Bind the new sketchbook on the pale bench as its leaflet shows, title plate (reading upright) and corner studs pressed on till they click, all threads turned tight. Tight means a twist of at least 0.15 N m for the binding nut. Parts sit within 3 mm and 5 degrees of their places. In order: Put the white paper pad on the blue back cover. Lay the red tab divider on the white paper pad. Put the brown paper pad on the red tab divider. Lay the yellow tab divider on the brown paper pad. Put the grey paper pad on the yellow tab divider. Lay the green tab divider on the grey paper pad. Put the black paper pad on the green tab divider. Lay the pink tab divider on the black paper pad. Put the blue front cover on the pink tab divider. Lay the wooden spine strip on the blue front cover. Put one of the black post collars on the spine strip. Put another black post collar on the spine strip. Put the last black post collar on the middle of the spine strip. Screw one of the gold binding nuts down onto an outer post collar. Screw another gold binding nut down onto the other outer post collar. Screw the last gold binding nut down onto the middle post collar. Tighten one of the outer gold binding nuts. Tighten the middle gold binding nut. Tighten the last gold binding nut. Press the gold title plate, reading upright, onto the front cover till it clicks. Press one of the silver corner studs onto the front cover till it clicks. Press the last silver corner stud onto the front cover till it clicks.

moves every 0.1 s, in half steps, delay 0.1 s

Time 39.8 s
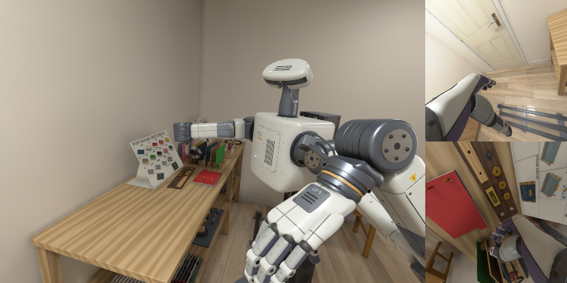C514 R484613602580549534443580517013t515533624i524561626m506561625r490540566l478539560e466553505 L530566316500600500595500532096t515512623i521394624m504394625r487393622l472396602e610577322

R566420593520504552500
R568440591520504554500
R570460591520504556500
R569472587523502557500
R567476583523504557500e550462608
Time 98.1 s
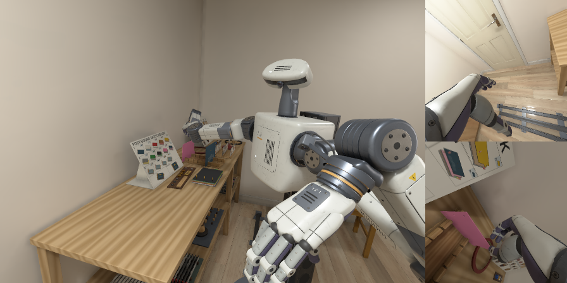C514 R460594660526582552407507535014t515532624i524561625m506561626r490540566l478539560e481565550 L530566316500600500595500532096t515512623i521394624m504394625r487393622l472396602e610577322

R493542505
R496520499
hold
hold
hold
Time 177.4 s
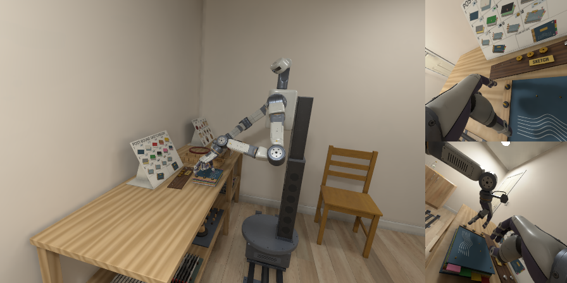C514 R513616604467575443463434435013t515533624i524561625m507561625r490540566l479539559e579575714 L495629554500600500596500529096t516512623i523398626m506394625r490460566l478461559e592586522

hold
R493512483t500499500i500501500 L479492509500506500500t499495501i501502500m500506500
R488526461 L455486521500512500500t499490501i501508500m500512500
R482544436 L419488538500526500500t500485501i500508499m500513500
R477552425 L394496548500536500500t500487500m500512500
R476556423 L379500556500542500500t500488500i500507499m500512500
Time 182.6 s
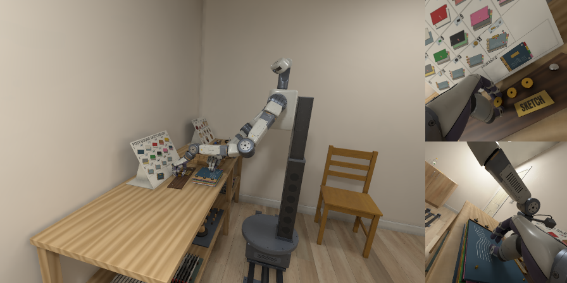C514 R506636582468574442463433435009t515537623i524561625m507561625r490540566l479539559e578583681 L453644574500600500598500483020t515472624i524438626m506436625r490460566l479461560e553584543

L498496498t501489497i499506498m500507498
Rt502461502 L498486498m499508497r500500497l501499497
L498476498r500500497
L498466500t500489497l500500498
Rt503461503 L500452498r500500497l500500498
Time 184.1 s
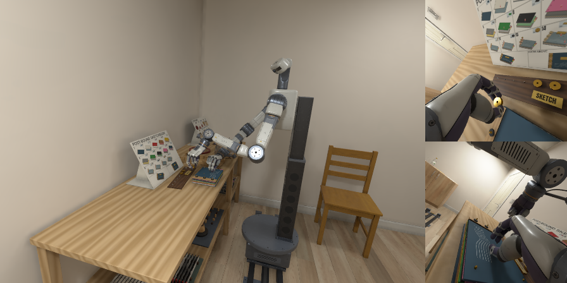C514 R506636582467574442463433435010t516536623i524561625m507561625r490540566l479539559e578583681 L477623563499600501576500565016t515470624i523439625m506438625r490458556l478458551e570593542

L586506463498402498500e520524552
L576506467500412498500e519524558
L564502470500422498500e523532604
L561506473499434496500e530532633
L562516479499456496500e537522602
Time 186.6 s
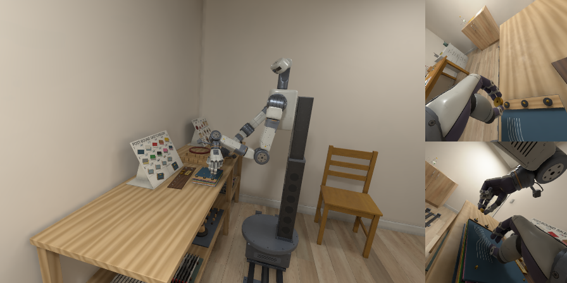C514 R506637582467575442463433435010t515536622i524561625m507561625r490540566l479539559e578583681 L507626551500600500488500599017t515470624i524439625m506438625r490457556l478458551e583603570

L490528499i499502500m499509496
Rt500464503 L494532499
L496528501
L498520500
Rt500465504 L498514498
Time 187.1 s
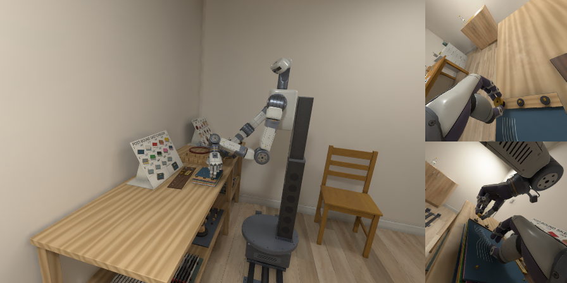C514 R506637582467575442463433435010t515537622i524561625m507561625r490540566l479539559e578583681 L506632551500600500488500599017t515470624i523438625m506438625r490457556l478458551e584603571

L498510498
Rt500465504 L498510498
L498512500i500504499
L498512500t501486496m500509496
L498512500t501484495i500505498m500510496
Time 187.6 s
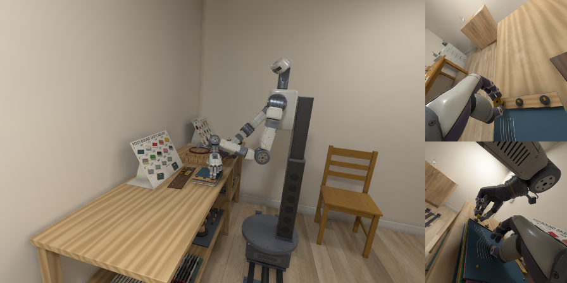C514 R506637582467575442463433435009t515537622i524561625m507561625r490540566l479539559e578583681 L506633550500600500488500599017t515470624i524439625m506439624r490457556l478458551e584603571

Lt501483495i499505498
hold
Lt500483495i499504499
hold
hold
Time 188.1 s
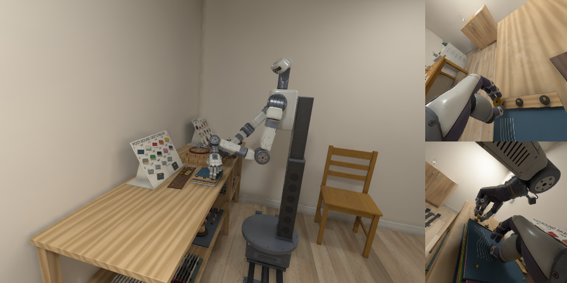C514 R506637582467575442463433435009t515537622i524561625m507561625r490540566l479539559e578583681 L506633550500600500488500599016t516470624i524439625m506439624r490457556l478458551e584603571

hold
L496510501
L496510499
L497510496
L500508498
L502508500
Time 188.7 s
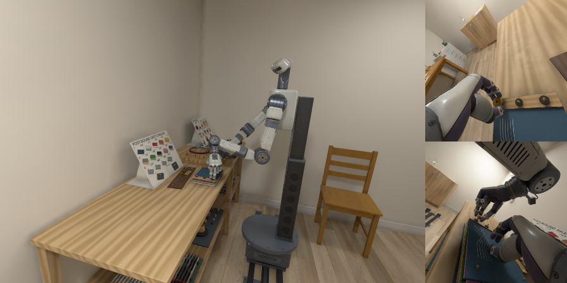C514 R506637582467575442463433435009t515537622i524561625m507561625r490540566l479539559e578583681 L506634550500600500488500599016t516470624i524439625m506439624r490457556l478458551e584603571

L502508502
L501508504
L494506503
L492502503t498490497i500502499m500509496
L492502499t498488496i499503499
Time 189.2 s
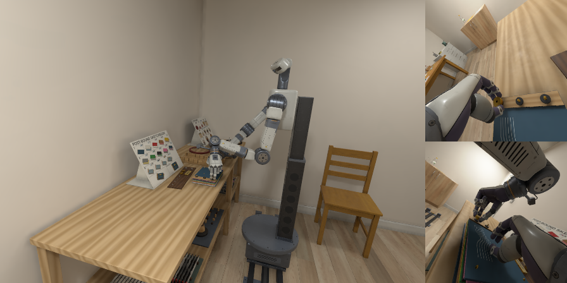C514 R506637582468575442463433435009t515537622i524561625m507561625r490540566l479539559e578583681 L507634551500600500488500599016t516469624i524439625m506438625r490457556l478458551e585603571

Lt499487496i499504499m500511495
L495500497t500485495i499505499m500512495
L497500496
L500500498t500484495
L500500502
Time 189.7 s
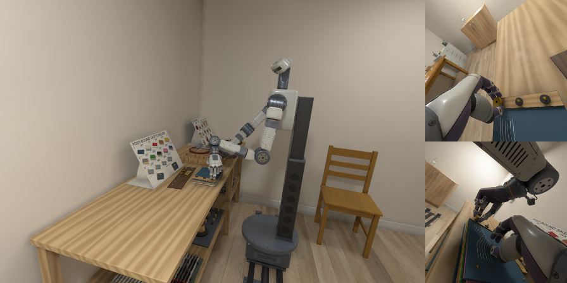C514 R506637582467575442463433435009t515537622i524561625m507561625r490540566l479539559e578583681 L506635550500600500488500599016t514470624i523439625m506438625r490457556l478458551e585603571

L498500502
L496500503
hold
L496502501
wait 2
L496500501
hold
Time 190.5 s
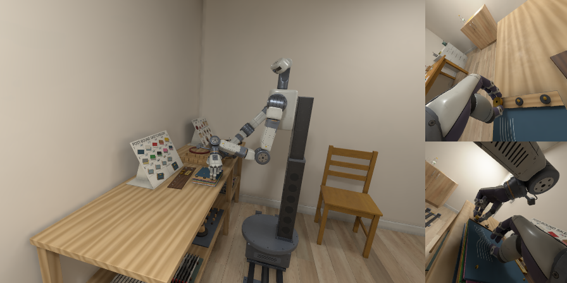C514 R506637582467575442463433435009t515537622i524561625m507561625r490540566l479539559e578583681 L507634550500600500488500599016t514470624i524439625m507438625r490457556l478458551e585603571

hold
Rt500465503 L496502501500546500500t501481493i499505498m499514493
L494502501500590500500t501480493i499506498e569498409
L496500501500618500500t502480493e585486366
Rt499465504 L496500501502620500500t501487496i500501500m499511495
L496500501502622500500t501484495i500502500m499512495e572452356
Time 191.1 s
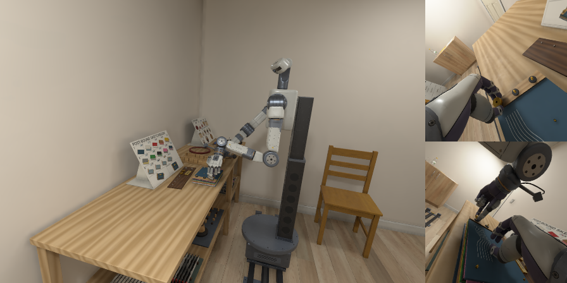C514 R506637582467575442463433435009t515537622i524561625m507561625r490540566l479539559e578583681 L506635551500600500545500589015t514470624i523440625m506438624r490457556l478458551e595603557

R499528508 L496500503500620500500t501481494i500503499
Rt500466504 L498502500500620502500t501479493i499505498m500513494
L498502500502620502500e507390341
L496500501502616500500i499504499
L496500501502612500500
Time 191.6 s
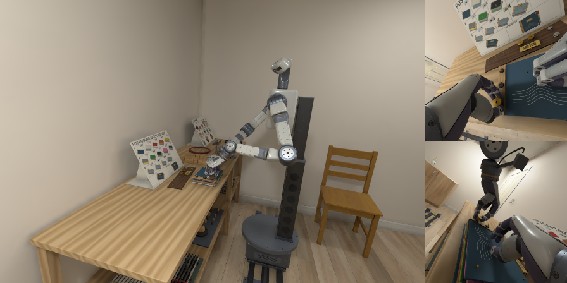C514 R506637582467575442463433435009t515538622i524561625m507561625r490540566l479539559e578583681 L507635551500600499600500507015t515470624i524440625m506438624r490457556l478458551e606585521

L496500501502592500500
L496500501502574500500
L496502501502562500500
L496502501502558500500e407390469
L494500499502556498500e421420487
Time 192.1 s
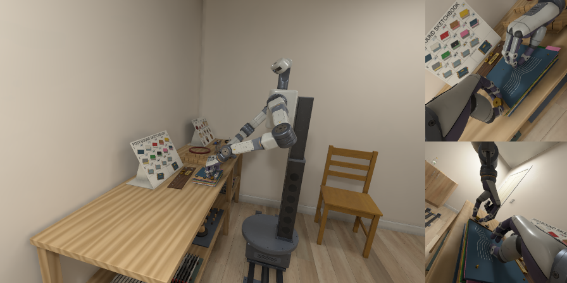C514 R506637582467575442463433435009t515538622i524561625m507561625r490540566l479539559e578583681 L507635551500600499581500441015t515470624i523440625m507439624r490457556l478458551e589552496

Rt501465503 L493502497502554498500
L494502499502554500500
L496502499502556500500e506550515
Rt500464504 L496502499500568500500
R499528506 L496502501500590500500
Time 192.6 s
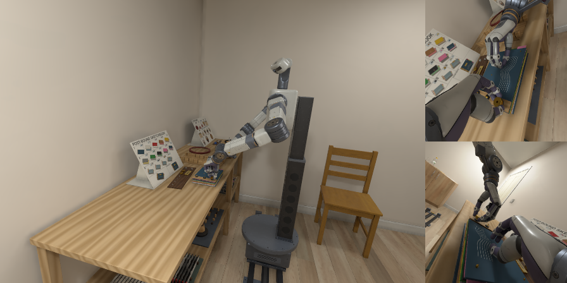C514 R506637582467575442463433435009t515538621i524561625m507561625r490540566l479539559e578583681 L507635550500600500545500411015t517470624i524439625m507439624r490457556l478458551e579546496

Rt501465504 L494502501500610500500
L494502501502620498500
Rt501466504 L494502501501622496500
L494502501500622498500
L494502501500622498500t499488497i499503499m499507497
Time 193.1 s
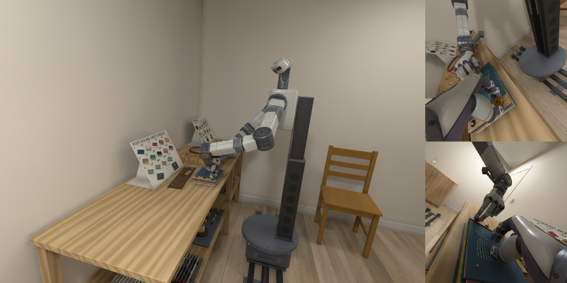C514 R506637582467575442463433435009t515538621i524561625m507561625r490540566l479539559e578583681 L507635550499600500455500411015t517469624i524439625m507438624r490457556l478458551e567560507

L494502501498622498500t500499500i500501500m500501500
Rt501467504 L494500501497602496500t500502500i500498500m500498500
Rt501467505 L494502501498560498500t500504500i500497500m501497500
hold
R501528506t501468505 L496502501
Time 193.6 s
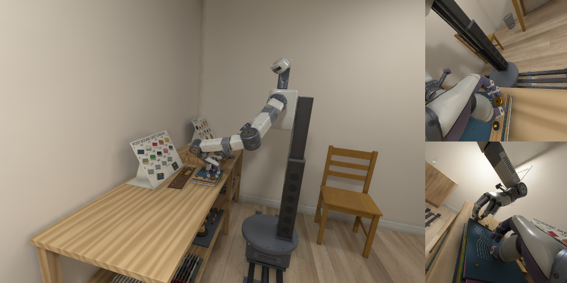C514 R506637582468575442463433435008t516538622i524561625m507561625r490540566l479539559e578583681 L507635550499600500406499467022t517472624i524435626m507435625r490457556l478458551e553564518

Lt499500500
Rt500466504 L496502501500496498500
L498504502500460498500
Rt500465504 L498504502500416500500
L498502500500388500500i500499500r500501501l500500501
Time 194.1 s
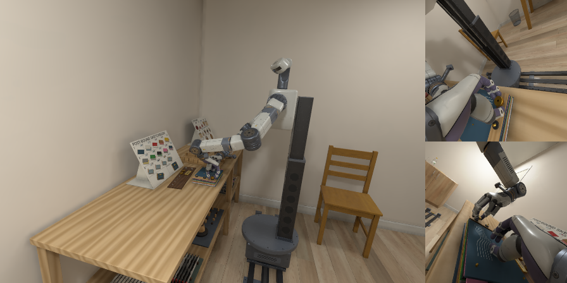C514 R506637582468575442463433435007t516539622i524561625m507561625r490540566l479539559e578583681 L507635551500600500412500452023t516473624i524435625m507435625r490457556l478458551e554565518

Rt500464504 L498502498502380500500i500498500m499499500r500502504l501502502e570476439
L496502499502378500500t499500500r500501504l500501503
L496502499500380500500r500501502l500500503
Rt500463503 L496500499500380502500r500500502l500500503
L498502498500382502500r500500502
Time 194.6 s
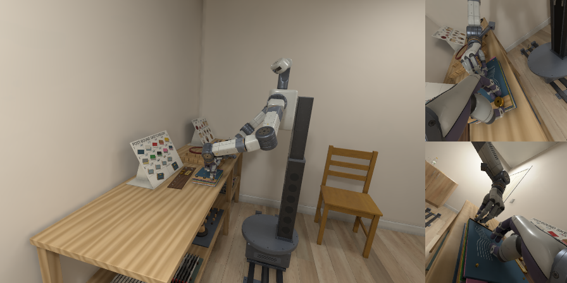C514 R506637582468575442463433435008t516539622i524561625m507561625r490540566l479539559e578583681 L507635551501600499493499400025t515474624i524433625m506434625r490458560l478459554e570559504

Rt499463503 L498500498502402502500r500500502
Rt499463504 L496500501502426502500r500501503l500500502e516442473
L496502501500444502500r500501503e493440481
Rt500464504 L496504501500450500500r500500502
L498504502502450500500r500500501l501501501e499468490
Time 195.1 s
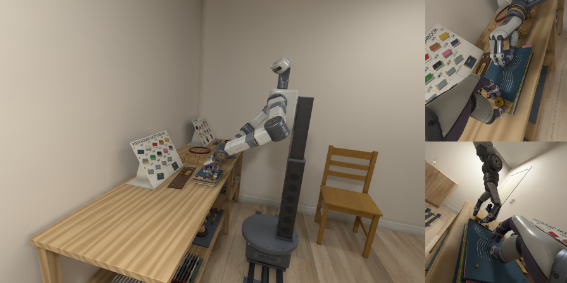C514 R506637582468575442463433435009t515538622i524561625m507561625r490540566l479539559e578583681 L507635550500600499559499419025t515474624i524433625m506434625r490459564l478460557e579545495

L499502504502450500500r500500501e532518497
R499530508504502499500t500465504 L499502504502448500500e568570508
L498502498500446500500
R499528506 L495502495500444500500
L495502497498432500500
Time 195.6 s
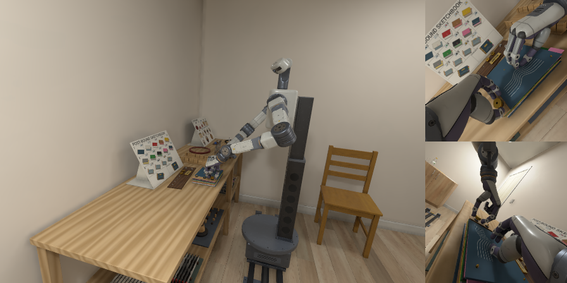C514 R506637582467574442463433435009t515538622i524561625m507561625r490540566l479539559e578583681 L507634551500600500588500452026t515474624i524433625m506434625r490459565l479461558e588551496

L494502499498412500500
L496502499500394500500t501498500
L496502499500386500500t500499500
Rt501466504 L496504499500380500500e507624655
L496504501498380498500
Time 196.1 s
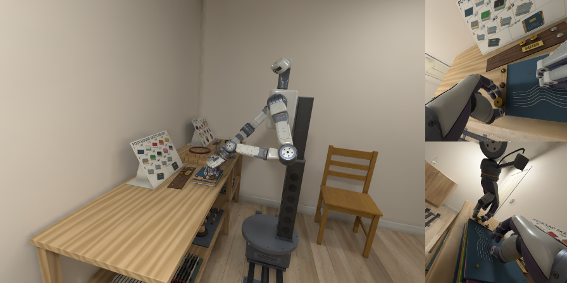C514 R506637582467574442463433435009t515538622i524561625m507561625r490540566l479539559e578583681 L507634550500600501595500530025t515473624i524433625m506434625r490459565l479461558e606584519

L496502503498378498500i500505500m500504501r500500501l500500501
L496502503500378498500e432558643
L496504503500380498500i500506500m500505500
L496504501500380498500i500506500m500506500
L494504503500422498500i500506500m500506500
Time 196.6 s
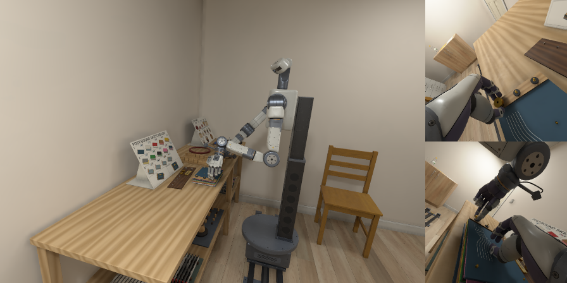C514 R506637582467574442463433435009t515538622i524561625m507561625r490540566l479539559e578583681 L507634550499600501523500597020t515474624i524439626m506438626r490459566l479461559e595602555

Rt500467504 L495502505499508496500i500506500m500501500e499498492
L496504503499582496500t501492498i499504498m500506497
L498504502500616498500t501484496i498507497m500510495r500500497l500500498e579478379
R501528506 L498504502500622500500t502477493i497511495m499512494l501500497
L496502503500624498500r500500497
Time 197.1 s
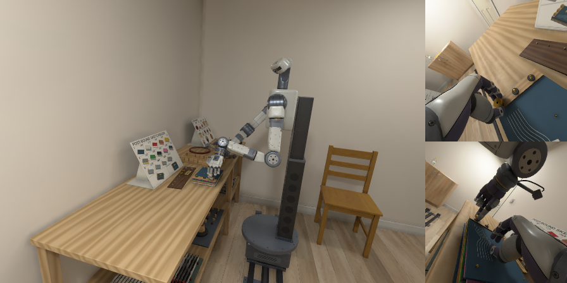C514 R506637582467574442463433435009t515538622i524561625m507561625r490540566l479539559e578583681 L506635550499600500551500586016t516471624i524442626m507439626r490459564l478461558e597602552

L496502503500624498500t500477493i498512496m499512495r500500497l501499498e544420348
L498502500502624500500r500500497l500500498
L498502500502622500500l500500498
Rt500468504 L498504500502616500500r500500497l500500498
L498504500500608500500
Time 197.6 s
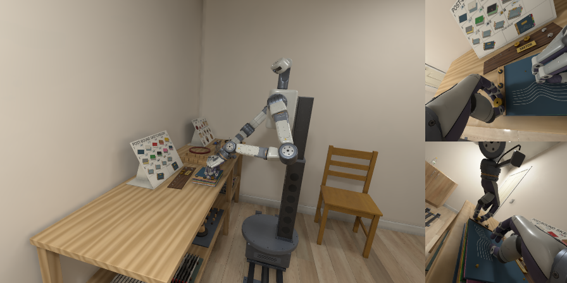C514 R506637582467574442463433435009t515538622i524561625m507561625r490540566l479539559e578583681 L507635551500600500600500502014t516471624i524443626m506440626r490460560l479460555e605582516

L498502498502588500500r500499497l500499498
L496502499502568498500
Rt500468505 L496504501502558498500
L496504499500554500500t500477492i497510496r499499499l500499498
L495502495500552500500
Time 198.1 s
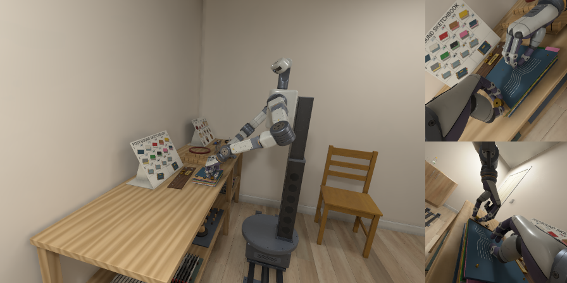C514 R506637582467574442463433435008t515538622i524561625m507561625r490540566l479539559e578583681 L507635551500600500580500440014t515471625i524444625m506440626r490459557l478459552e586550496

L493502493500550500500
L493504495500550500500t500477492m500511495r500499499e497526508
Rt500466504 L493504497500550500500
Rt500465504 L493504495502554500500
R499528504 L493504495500574500500
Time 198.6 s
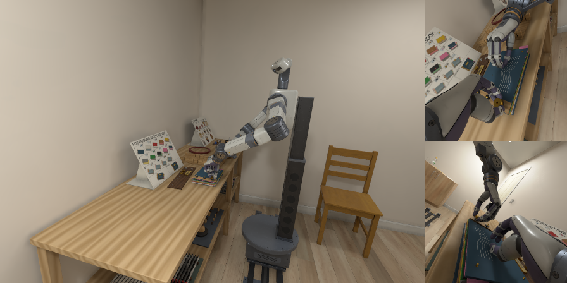C514 R506637582467574442463433435007t515539622i524561625m507561625r490540566l479539559e578583681 L507635551500600499549500413015t516471624i524442626m507440626r490457556l478458551e578545496

Rt500464503 L493504497500600500500
Rt500463503 L492504497500616500500
Rt499463503 L492504497500622498500t498478492
Rt500463503 L492502499500624498500
R499530506 L492502499500622498500t498482494i499509496m499509496
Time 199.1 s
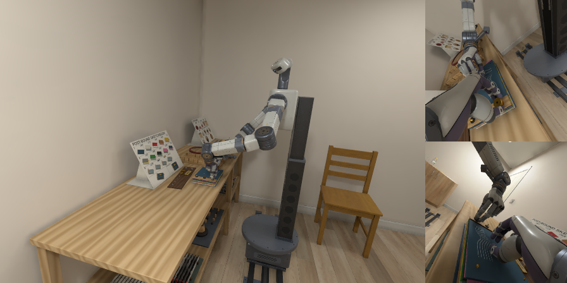C514 R506637582467574442463433435009t515538622i524561625m507561625r490540566l479539559e578583681 L507635551499600500464500407015t516470624i524442626m507439626r490457556l478458551e569559505

L490504499500622498500t499493499i499504499m500504499
Rt500464504 L490502501500618498500t500501500i500499500m500499500
L492502501500582498500t500503500i499497500m500498500
Rt500465504 L492504501500538498500t499505500i499496500m500496500
Lt498505500i499493499m500494499r500502503l500501501
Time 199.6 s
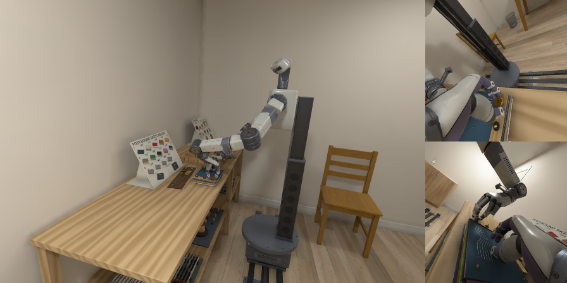C514 R506637582467574442463433435009t515538621i524561625m507561625r490540566l479539559e578583681 L507635551500600500406500466020t517473624i524437626m507437626r490457556l478458551e553564518

Rt500465504 Lt498502500r500502506l501502505
Lt499499500m499498499r500501505l500502504
Rt501466504 Lt499497500i500499500r500500503l501501506
Li500501500r500500502
Rt501467505 L498502498500478500500r500500502l501500504
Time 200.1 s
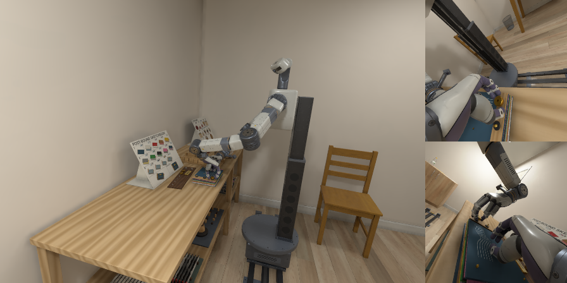C514 R506637582467574442463433435009t515538621i524561625m507561625r490540566l479539559e578583681 L507635551500600500405500468027t515474624i523431625m506432625r490459561l479461556e553565519

L498502498500436500500r500500502l500500502
L499502496500400500500r500500502e552486452
L499502496500384500500r500500502l500500501
L497502496500378500500r500500502
Rt500465504 L496502499500378500500
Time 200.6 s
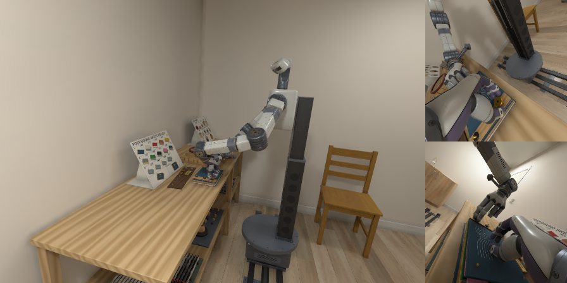C514 R506637582467574442463433435007t516539622i524561625m507561625r490540566l479539559e578583681 L507635551500600499445500416026t515473624i523432625m506432625r490459565l479461559e561563512

L496502499500378502500
L496502499500378502500e570432441
Rt500464504 L498500498502390502500
L496500501502418502500
Rt500463504 L496502501502442502500e501444480
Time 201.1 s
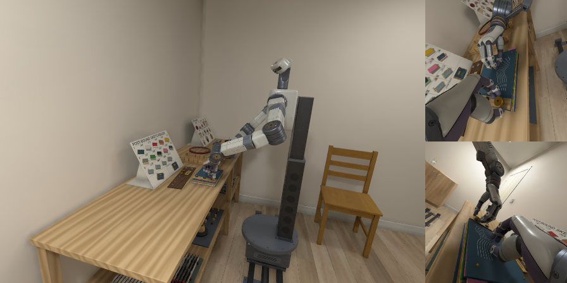C514 R506637582467574442463433435008t516539622i524561625m507561625r490540566l479539559e578583681 L507635550501600499539499408026t515473624i523432625m506432625r490459566l479461560e577550498

L496504501500454500500
L498504498500456500500
Rt499462503 L498502500500454500500e495466493
L500502502502454500500e520506497
Rt499462503 L498502502502454500500e555550500
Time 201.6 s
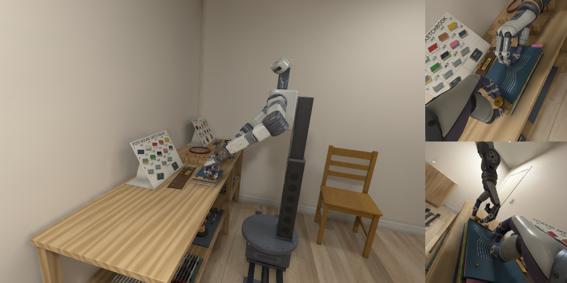C514 R506637582467574442463433435008t515538622i524561625m507561625r490540566l479539559e578583681 L507635550500600499572499430026t515474625i523432625m506432625r490459566l479461560e576538494

Rt499462503 L498504498502452500500
L495502495500452500500
L495502497498448500500
L494504499498430500500
Rt500463504 L496504499500410500500
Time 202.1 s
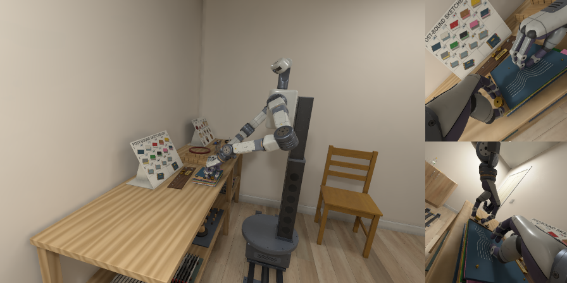C514 R506637582467574442463433435009t515537621i524561625m507561625r490540566l479539559e578583681 L507635550500600500594500466026t515474625i523432625m506432625r490459566l479461560e592556498

L496502499500394500500
Rt500464504 L496502499498386500500e530636637
L494502501498380500500
L494502501500378500500t500497500i500502500m500502500
L494502503500380498500t500499500i500505500m500505500e447578647
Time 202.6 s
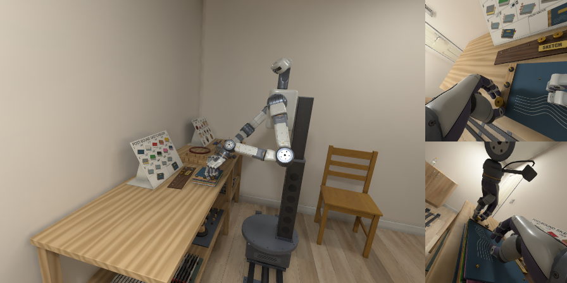C514 R506637582467574442463433435009t515538622i524561625m507561625r490540566l479539559e578583681 L507635550499600501583500555026t514474625i523433625m506432625r490459566l479461560e605589526

L496504503500382498500
R499528506 L494504503498380498500i500505500m500505500
L494504503498382498500i500505500m500505500e410522618
L492502503498444498500i500505500m500505500
L494502501500534498500t501496499i500501499m500501499
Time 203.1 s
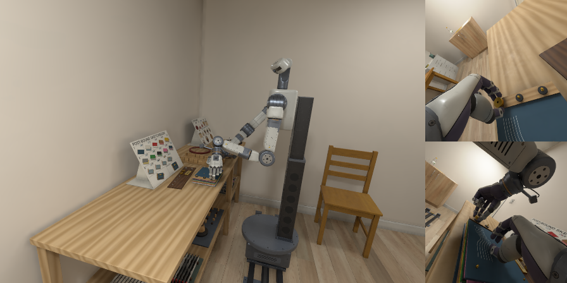C514 R506637582467574442463433435009t515538622i524561625m507561625r490540566l479539559e578583681 L507635550499600500499500600020t514473625i524439626m506438626r490459566l479461560e590603560

L496502499500598498500t502488497i499504498m500505497r500500499l500500498e566482401
L496502501500622498500t502480494i498508497m500509496r500500497
L496502501500624498500t501477492i498510496m500510495l501500497
L496502501500624500500t499478493r500500497e555430354
L496502501500624500500t499478493i499510497m499510496r500500497l501499497
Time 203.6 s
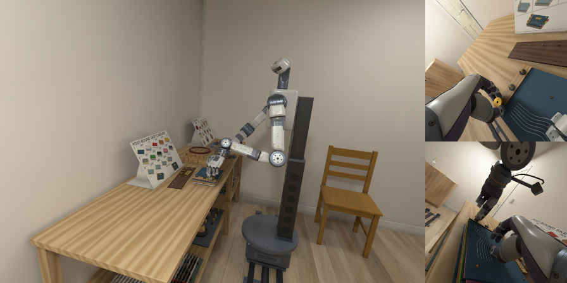C514 R506637582467574442463433435009t515537622i524561625m507561625r490540566l479539559e578583681 L507635550500600500571500570015t517470624i523440625m506439625r490459563l479461557e600598541

L498502500502624500500
L498502500502620500500r500500497l500500498e478364352
L496502499502612500500t498479492l500500498
L496502499502598500500i498510496r500499497l500500498
L496502499502576500500
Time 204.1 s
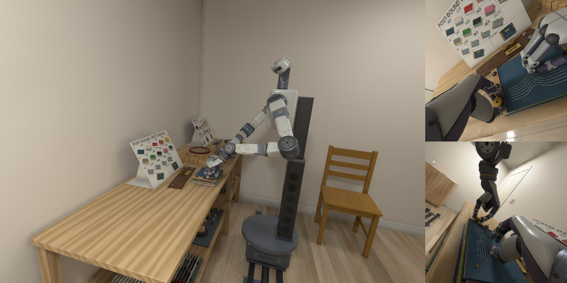C514 R506637582467574442463433435009t515537622i524561625m507561625r490540566l479539559e578583681 L507635551500600500598500479015t516470624i524441625m505439625r490459559l479460554e600570506

L496502499502558500500r500499498l500499498
L496502499500550500500
L496502499500546500500r499499499
L495502497500544498500t499484495i499505498m501508496r499499499l500499499
L493502493500542498500m501508497e460466502
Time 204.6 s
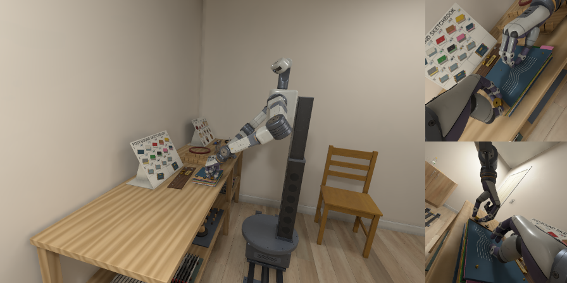C514 R506637582467574442463433435009t515537622i524561625m507561625r490540566l479539559e578583681 L507635551500600500577500436015t514471624i523442624m505439625r490458557l478459551e580542494

L493502493500544500500t500482494i499506498m500509496r500499499e497514505
L495502497500544500500t499479493i499509497m499510496e519548507
L495502497500544500500t499478493m499511496
L493502497500546500500i498510497m500511495
L493502497500566498500
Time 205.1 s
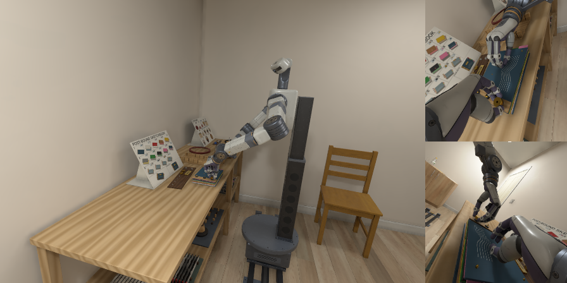C514 R506637582467574442463433435009t515537622i524561625m507561625r490540566l479539559e578583681 L507635551500600499549500413015t516470624i525440625m506439625r490457556l478458551e577544495

L493502497500592498500t498479493
L493502497500614498500
L494502499502622500500
L494504499500622498500
L494502499500622498500t498481494i498509497m499511496
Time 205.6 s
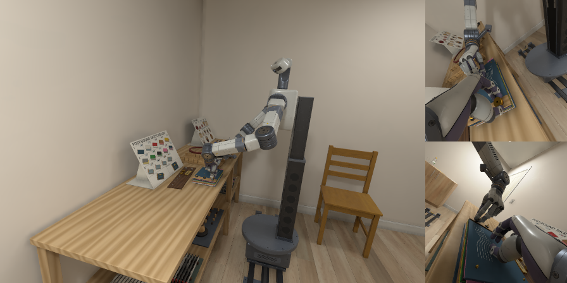C514 R506637582467574442463433435009t515537622i524561625m507561625r490540566l479539559e578583681 L507635550499600500468500405015t515470624i524440625m506438625r490457556l478458551e570558504

L494502499498622498500t499491498i499504499m500505499
L494502501498622498500t500501500i500499500m500499500
L494502501498590498500t500503500i500497500m500498500
L494502501498546498500t500504500i500496500m500496500
Lm500497500
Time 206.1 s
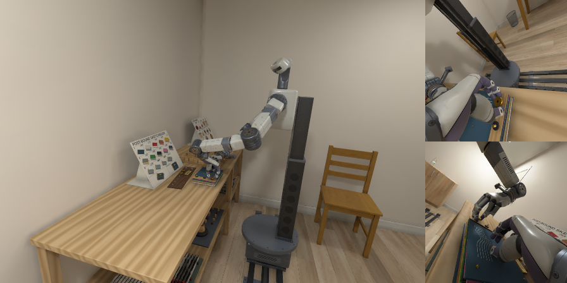C514 R506637582467574442463433435009t515537622i524561625m507561625r490540566l479539559e578583681 L507635550499600500406500466020t516472624i524437626m506436626r490457556l478458551e554564517

Lt500501500
Rt500465503
L498504498500488500500t500499500i500498500m500499500r500501502l500501501
L498504498500446500500r500502504l500502504
Rt499465504 L498504498500406500500l500501503
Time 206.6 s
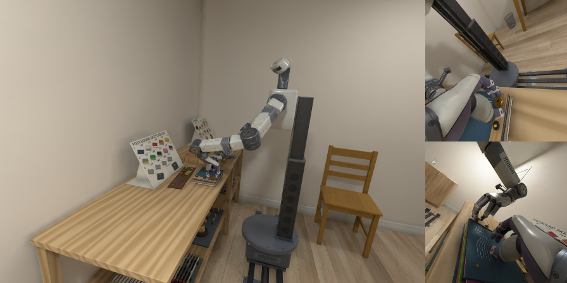C514 R506637582467574442463433435009t516538621i524561625m507561625r490540566l479539559e578583681 L507635551499600500408499462024t516474624i524435625m506434626r490458557l478459551e553564518

L498502498500382500500r500501507l501501505e561482445
L498502498502378500500l501501504
Rt500466504 L498500498502378500500l501501504
L496500499502380500500r500500502
Rt500467504 L496500499500380500500r500500502l500500502
